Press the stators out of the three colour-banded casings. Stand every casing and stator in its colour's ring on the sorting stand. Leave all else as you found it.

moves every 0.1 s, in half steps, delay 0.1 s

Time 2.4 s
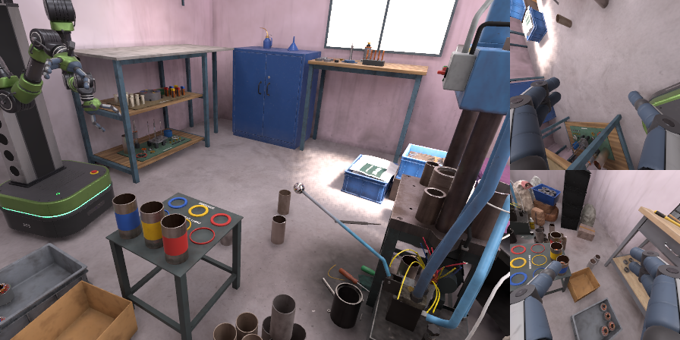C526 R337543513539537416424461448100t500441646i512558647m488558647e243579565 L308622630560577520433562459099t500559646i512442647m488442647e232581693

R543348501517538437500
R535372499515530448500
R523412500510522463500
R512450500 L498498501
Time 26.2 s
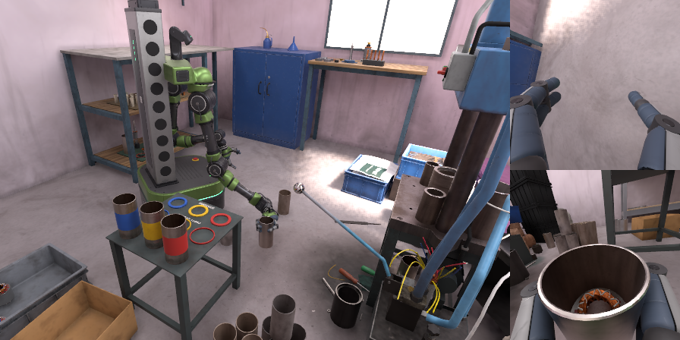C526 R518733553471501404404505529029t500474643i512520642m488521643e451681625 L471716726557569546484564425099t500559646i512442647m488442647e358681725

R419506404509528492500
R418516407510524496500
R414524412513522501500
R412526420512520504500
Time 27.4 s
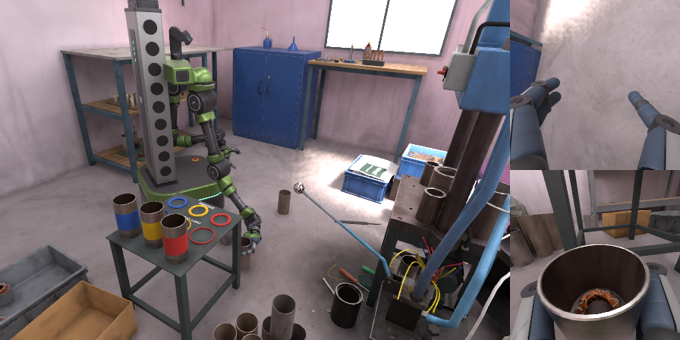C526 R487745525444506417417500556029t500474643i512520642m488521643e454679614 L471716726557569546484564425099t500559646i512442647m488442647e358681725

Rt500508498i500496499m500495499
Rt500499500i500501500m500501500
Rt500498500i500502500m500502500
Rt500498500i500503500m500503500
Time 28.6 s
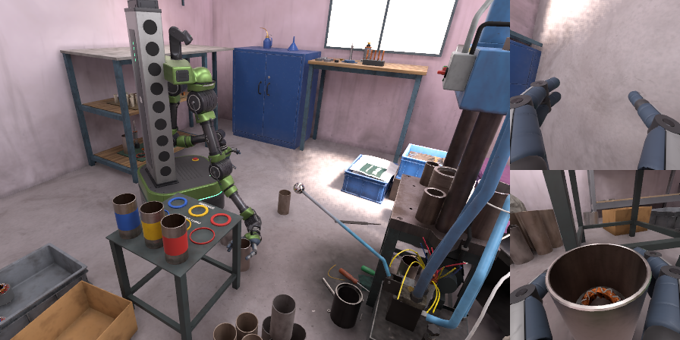C526 R487747525444508418417500556094t500446645i512559646m488556646e457678612 L471716726557568546484564425099t500559646i512442647m488442647e359681725

hold
hold
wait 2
R503498505t500495500i500504500m500504500 L489500528501502497500t500497500i500504500m500504500
R506498510t500491500i500509500m500509500 L478500559500504493500t500496500i500505500m500505500
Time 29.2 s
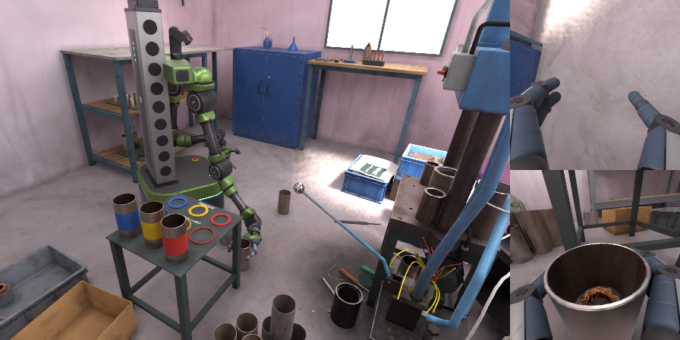C526 R487747525444508418417500556088t500447645i512552647m488552647e456678612 L471716726557568546484564425099t500559646i512442647m488442647e359681725

R513496520 L460498603501508490500t500496500
R519494531 L450494631500512488500t500491501i500507501m500507501
R529492546 L448492629500510488500t500498500i500501500m500501500
R542488563t500502500i500498500m500498500 L458490606500506488500t500491500i500508500m500508500
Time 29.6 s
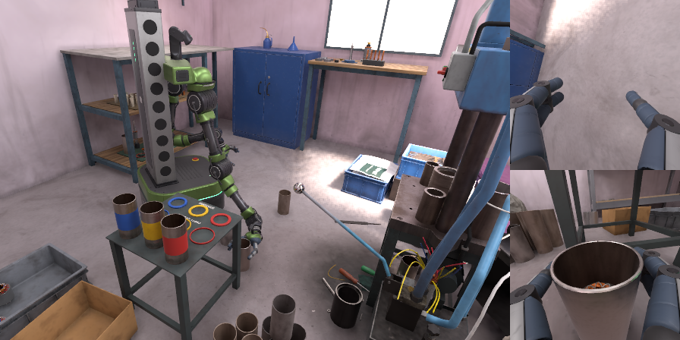C526 R489747527444508418417500556104t500439646i512560647m488560647e457678613 L467716739561566543483564425090t500554646i512447647m488447647e351680721

R561478589501502497500t500508501i500494501m500494501 L473494566t500503499i500498499m500498499
R571468609501504494500t500502500i500498500m500498500 L486494535501500494500i500498500m500498500
R561464598505518478500t500510501i500493501m500493501 L494498513
R540468576512534459500t500498499i500501499m500501499 L498498504502500499500i500498500m500498500
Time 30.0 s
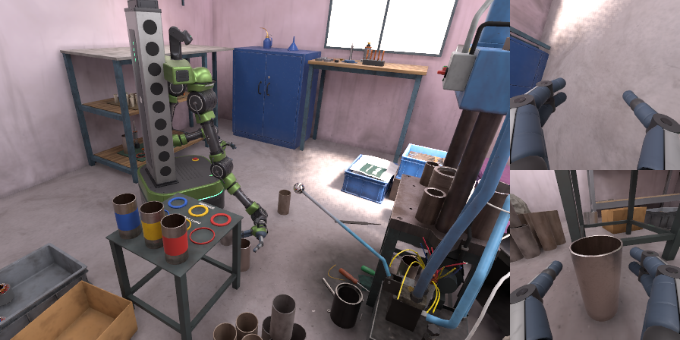C526 R497744539444509418418501557097t500443646i512557647m488557647e458678618 L462714752566563541484565425085t500552646i512449647m488449647e348678713

R525476551517546444500
R517486542520550438500t500495499
R518492540521550435500
R523496545522550434500
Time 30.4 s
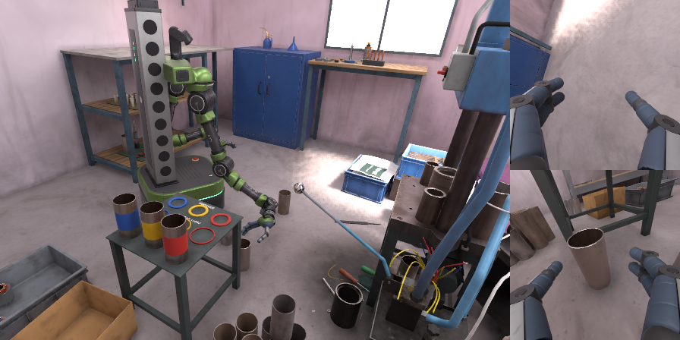C526 R503741550433530432433515573098t500442645i512557646m488558647e460678621 L462714753566563542484565426089t500554645i512447647m488447647e348678713

R531498549524548433500
R537498552525548435500
R545496557525546435500
R553492561527546434500
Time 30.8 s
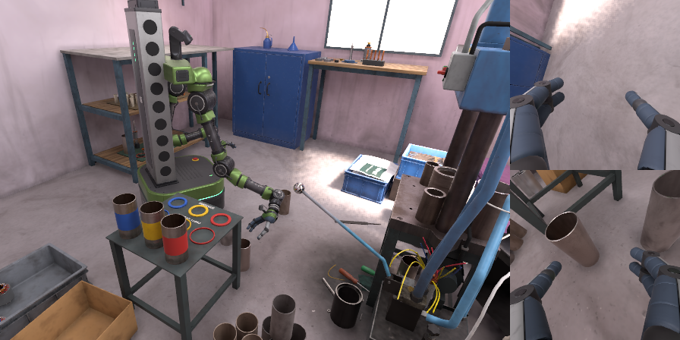C526 R507741558435562456462524589100t500441645i512558646m488558646e460678621 L462714753566563542484565426089t500554645i512447647m488447647e348678713

R559488567528546435500
R565484570530546434500
R573476575530546434500
R577468577530546434500
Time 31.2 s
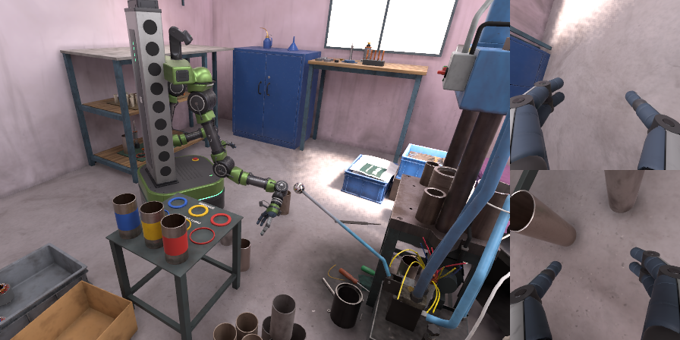C526 R517741569455587481495519598100t500441645i512558646m488558646e460678621 L462714753566563542484565426089t500554645i512447647m488447647e348678713

R581458581531548436500
R584448582531548436500
R586438585532548438500
R586430588533548439500
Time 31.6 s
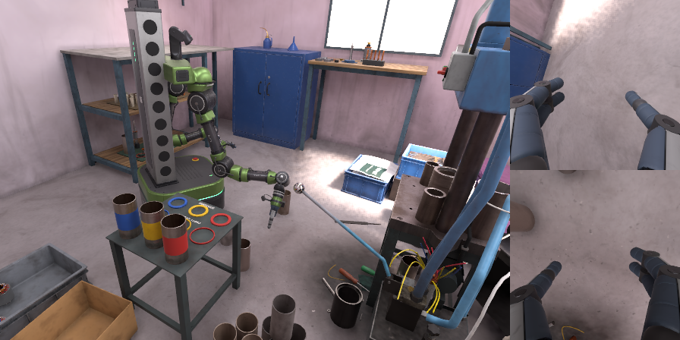C526 R531736582488599503524500597100t500441645i512558646m488558646e459678621 L462714753566563542484565426089t500554645i512447647m488447647e348678713

R585420591533550439500
R583412592534550441500
R582402593537552442500
R580396594539552445500
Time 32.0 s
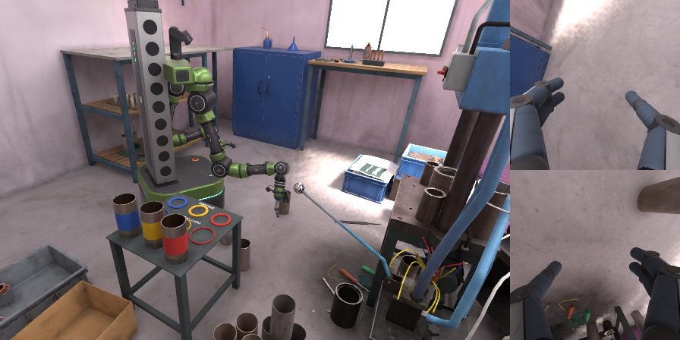C526 R546724597524595518545472585100t500441645i512558646m488558646e457679622 L462714753566563542484565426089t500554645i512447647m488447647e348678713

R577388593540554447500
R573384594539556450500
R568380594541558453500
R563378593542558455500
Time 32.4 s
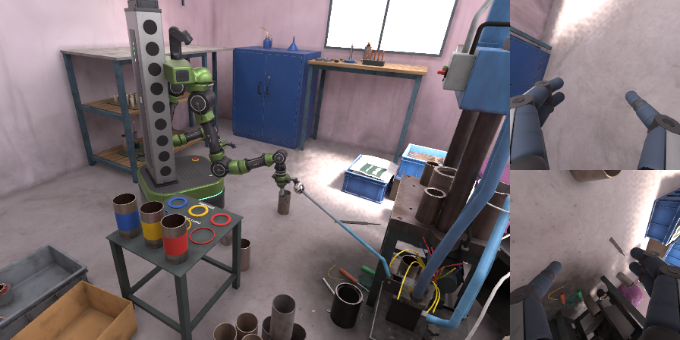C526 R559707612558578523554442562100t500441645i512558646m488558646e456679624 L462714753566563542484565426089t500554645i512447647m488447647e348678713

R559376591545560458500
R554376591546560460500
R551376589547562461500
R547378586548562463500
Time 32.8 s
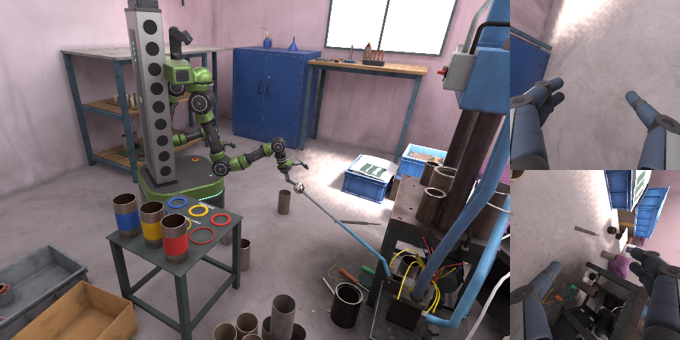C526 R570687626581557516552419528100t500441645i512558646m488558646e457679627 L462714753566563542484565426089t500554645i512447647m488447647e348678713

R544380581549562465500
R538384580549560465500
R534386578550560467500
R529388576550560467500
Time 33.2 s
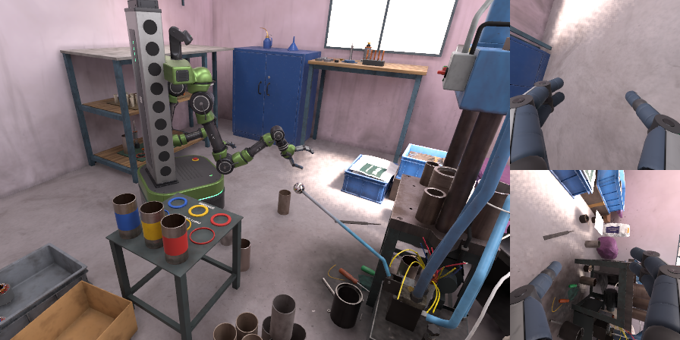C526 R578667639593537497537408490100t500441645i512558646m488558646e461678632 L462714753566563542484565426089t500554645i512447647m488447647e348678713

R525390574552560465500
R520394573552558465500
R515396569553558464500
R509396567552556463500
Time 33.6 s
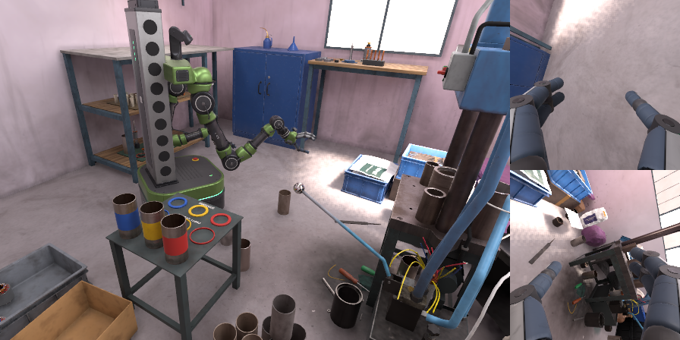C526 R583650650594523474510410457100t500441645i512558646m488558646e468675639 L462714753566563542484565426089t500554645i512447647m488447647e348678713

R504396566553554460500
R499398567553552457500
R495398567551550454500
R493400564547546451500
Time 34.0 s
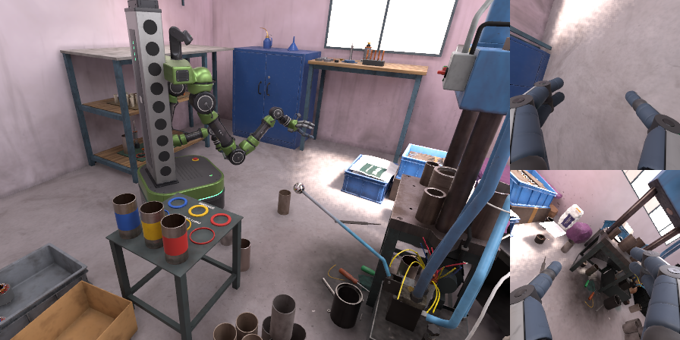C526 R585633661586514451475428435100t500441645i512558646m488558646e474670649 L462714753566563542484565426089t500554645i512447647m488447647e348678713

R490412556540540454500
R490430544531530462500
R492456529519518474500
hold
